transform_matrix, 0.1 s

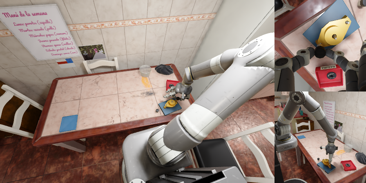R 388 -318 129, -1 0 -100, 62 79 0, 22, tips 0 -24 175, 30 104 173, 0 21 178, -30 99 175. Base. Camera 10 137 902, 56 -15 -82, -27 -96 0
matrix: -0.786 0.619 -0.007 0.388 0.619 0.786 -0.001 -0.318 0.005 -0.005 -1.000 0.129; gripper: 0.022; thumb: 0.000 -0.024 0.175; index: 0.030 0.104 0.173; middle: 0.000 0.021 0.178; ring: -0.030 0.099 0.175
base: 0.000 0.000 0.000

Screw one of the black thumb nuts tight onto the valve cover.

matrix: -0.785 0.619 -0.006 0.389 0.619 0.785 -0.002 -0.318 0.004 -0.006 -1.000 0.128; gripper: 0.007; thumb: 0.000 -0.012 0.171; index: 0.030 0.108 0.170; middle: 0.000 0.001 0.170; ring: -0.030 0.100 0.175
